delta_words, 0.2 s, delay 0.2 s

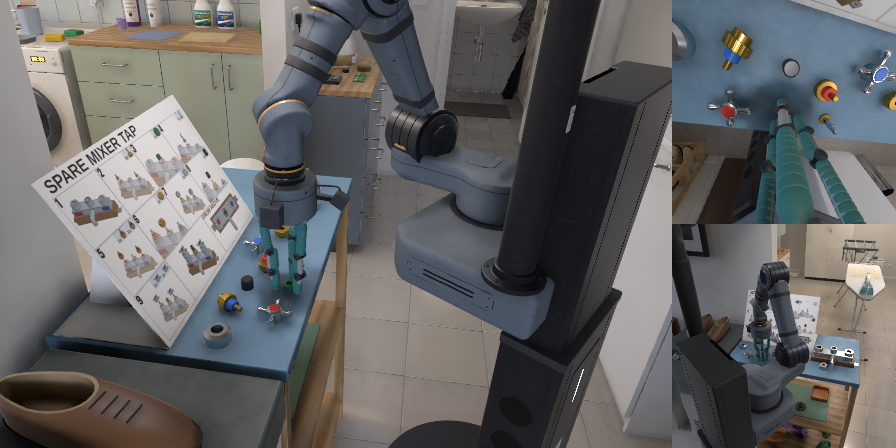R -74 543 749, 0 100 0, -70 0 71, 30. Base. Camera 563, 1 50 87, 100 -2 0

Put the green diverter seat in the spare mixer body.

R right 0 tipaway 0 close 16
